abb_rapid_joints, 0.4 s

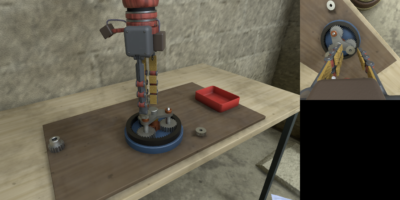R joints 7 15 37 93 0 35 159, 564 -62 142, 0 0 -100, -25 97 0, 42. Torso joints 261. Base. Camera 349 308 367, 43 -78 -46, -88 -47 -3
MoveAbsJ [6.6,15.0,36.6,92.9,-0.4,35.5,159.3], vmax, fine, tool0;
g_MoveTo 42.3;
Set_torso [261.5];
Set_base [0.0,0.0,0.0];

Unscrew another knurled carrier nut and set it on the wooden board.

MoveAbsJ [6.4,15.2,36.7,92.6,0.0,35.1,166.6], vmax, fine, tool0;
